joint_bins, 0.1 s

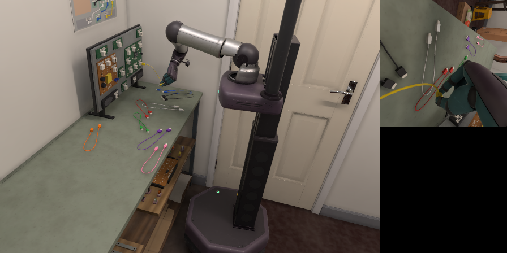R joints 15 82 -58 78 -88 -97 -52, 502 -287 969, 71 12 -69, -48 81 -34, 0, tips 15 37 125, 16 55 126, 7 45 63, -10 43 56, -22 42 51. Torso joints 865. Base. Camera 144 1252 1667, 9 -84 -53, -99 -15 7

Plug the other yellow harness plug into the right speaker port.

132 128 133 124 134 129 140 0 128 128 128 128 128 128 128 128 128 128 128 128 128 128 128 128 128 128 128
